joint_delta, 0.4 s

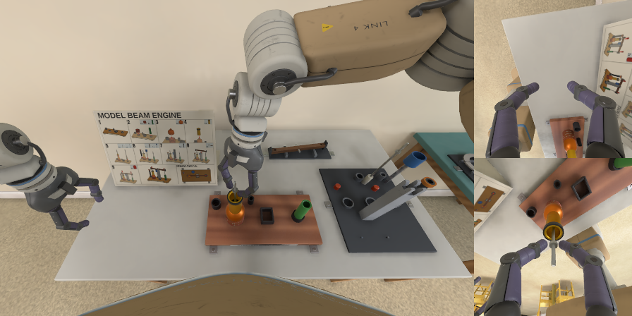R joints 111 -3 -103 93 -64 29 -41, 306 6 996, -18 14 -97, -63 -78 1, 17, tips 0 -17 146, 0 17 146. L joints 124 65 -125 136 -77 6 -27, 268 374 952, 0 0 -100, 100 -8 0, 47, tips 0 32 146, 0 -31 147. Torso joints 522. Base. Head 0 52. Camera 95 3 1385, 62 0 -79, 0 -100 0

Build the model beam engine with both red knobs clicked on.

R503500502499498504500508t500495500i500504500 Lt500500500i500499500 B500500500 E499500
